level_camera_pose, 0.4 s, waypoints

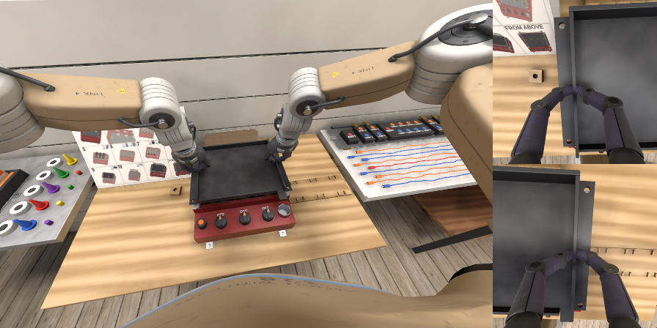R 109 464 398, -4 97 25, 99 0 16, 0, tips 0 -8 144, 0 7 145. L -172 464 355, -3 97 25, 99 -1 15, 0, tips 0 7 145, 0 -8 146. Base. Camera 1455, 0 77 63, 100 0 0
R527616350496597525599500516000t500500500i500500500 L457616339497597525599499515000t500500500i500500500 B500500500

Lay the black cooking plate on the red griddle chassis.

R527618349496597525599500516000t500536472i500450450 L457618339497597525599499515000t500463470i500552448
